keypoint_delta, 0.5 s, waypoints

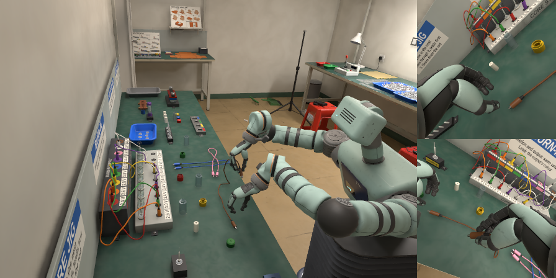R 153 592 931, 18 96 -23, -98 18 -4, 4, tips 12 30 105, 22 47 106, 6 48 105. L 135 656 774, -6 100 2, 94 5 32, 21, tips 13 -23 105, 20 -56 105, 6 -56 105. Base. Camera 747, 2 45 89, 100 -5 0

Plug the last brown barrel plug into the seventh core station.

R504498502494504509503502507t503513496i497492497m500495498 L493505501513499497514503495t500500500i500500500m500500500 B500500500
